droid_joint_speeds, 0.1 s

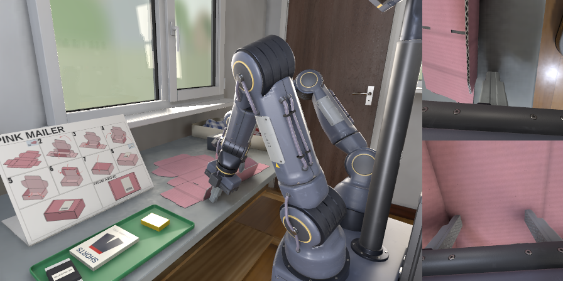R joints -13 44 11 84 -30 63 -52, 511 -66 15, 0 0 -100, 100 -1 0, 98. L joints -8 15 10 130 -59 32 -26, 402 154 22, 39 0 -92, -92 0 -39, 0. Torso joints 362. Base. Camera -133 734 447, 66 -70 -28, -72 -69 1

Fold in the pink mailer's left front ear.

[0.00, 0.00, 0.00, 0.00, 0.00, 0.00, 0.00, 0.11, 0.00, 0.00, 0.00, 0.00, 0.00, 0.00, 0.00, 1.00, 0.000, 0.000, 0.000, 0.00]
